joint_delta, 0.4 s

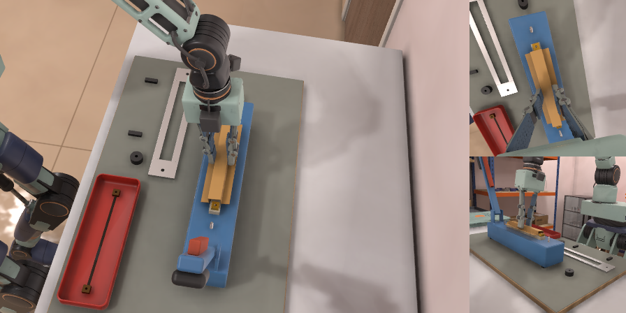R joints -4 34 -5 96 4 42 88, 588 11 130, 14 0 -99, 99 0 14, 24. Torso joints 354. Base. Camera 635 -595 988, -2 58 -82, 99 14 7

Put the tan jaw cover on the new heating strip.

R505544501421502590500497 B500500500
